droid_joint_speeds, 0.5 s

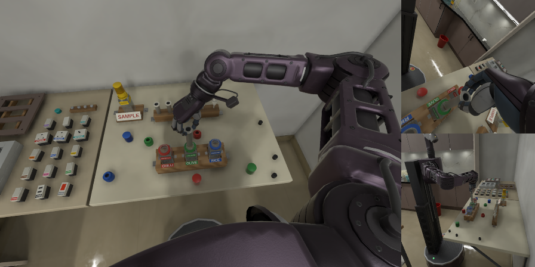R joints 79 52 -87 113 108 -60 -47, 401 -81 232, 0 0 -100, -17 98 0, 20, tips 12 22 104, 20 54 105, 4 55 105, -8 35 47, -18 35 43. Torso joints 773. Base. Head -19 58. Camera 117 -25 660, 51 -17 -84, -32 -95 0

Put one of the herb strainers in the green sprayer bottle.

[-0.04, 0.00, -0.01, -0.01, -0.03, 0.03, -0.02, 0.94, 0.000, 0.000, 0.000, 0.000, 0.000, 0.000, 0.000, 0.000, 0.000, 0.000, 0.000, 0.000, 0.000, 0.000, 0.000, 0.000, 0.000, 0.000, 0.000, 0.00, 0.00]
